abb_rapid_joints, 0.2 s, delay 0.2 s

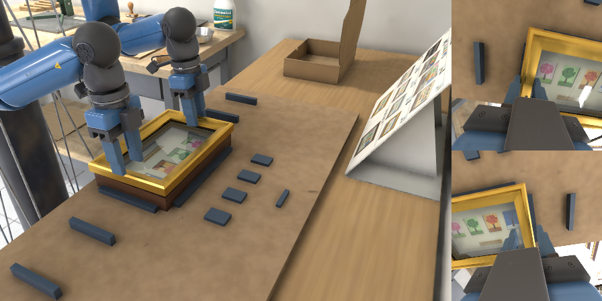R joints -15 1 114 -1 -110 14, 435 -127 103, 8 0 -100, 0 -100 0, 41. L joints -15 -2 112 -2 -103 15, 431 128 74, 12 1 -99, 0 -100 -1, 27. Torso joints 784. Base. Camera 886 -563 515, -40 74 -55, 88 47 -2
T_ROB_R: MoveAbsJ [-14.8,1.2,113.7,-1.3,-110.5,14.0], vmax, fine, tool0;
T_ROB_R: g_MoveTo 40.7;
T_ROB_L: MoveAbsJ [-15.4,-2.0,111.6,-2.4,-103.2,14.6], vmax, fine, tool0;
T_ROB_L: g_MoveTo 27.4;
Set_torso [783.9];
Set_base [0.0,0.0,0.0];

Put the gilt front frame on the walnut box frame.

T_ROB_R: MoveAbsJ [-14.4,2.0,111.7,-0.8,-111.3,13.8], vmax, fine, tool0;
T_ROB_L: MoveAbsJ [-15.5,-1.6,110.6,-2.1,-102.4,14.8], vmax, fine, tool0;
T_ROB_L: g_MoveTo 8.9;
